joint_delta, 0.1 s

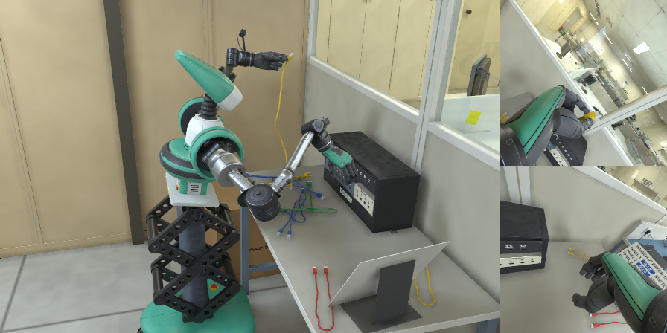R joints 54 71 -18 123 -123 102 -106, 486 -343 1051, 13 15 -98, 77 -64 0, 40, tips 15 19 124, 21 74 125, 4 74 125, -13 75 122, -28 77 109. L joints 132 54 -58 131 -116 90 -21, 404 85 1393, 69 -72 -5, -71 -69 10, 1, tips 19 -37 124, 21 -59 126, 7 -45 63, -10 -43 56, -22 -42 51. Torso joints 210. Base. Camera -201 -1743 1776, 22 89 -41, 97 -24 0

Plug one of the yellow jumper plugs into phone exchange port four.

Rt500500500i500500499r500500500l500500500 L500500500500500500500499t501478491i499525488m500501500r500500500l501501501 B500500500
